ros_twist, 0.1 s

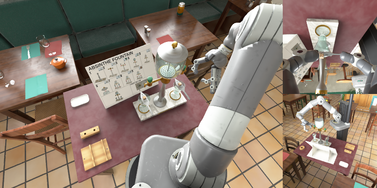R 554 -68 953, -33 38 -87, -81 -59 5, 44, tips 0 -35 158, 30 122 159, 0 32 160, -30 125 157. Base. Camera 7 169 1585, 50 10 -86, 19 -98 0

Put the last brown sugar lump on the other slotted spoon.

twist: {linear: {x: 0.003, y: -0.005, z: 0.005}, angular: {x: 0.00, y: 0.00, z: 0.00}}
gripper: {position: 0.044}
thumb: {thumb_x: 0.000, thumb_y: 0.000, thumb_z: 0.000}
index: {index_x: 0.000, index_y: 0.000, index_z: 0.000}
middle: {middle_x: 0.000, middle_y: 0.000, middle_z: 0.000}
ring: {ring_x: 0.000, ring_y: 0.000, ring_z: 0.000}
cmd_vel: {linear: {x: 0.000, y: 0.000}, angular: {z: 0.00}}
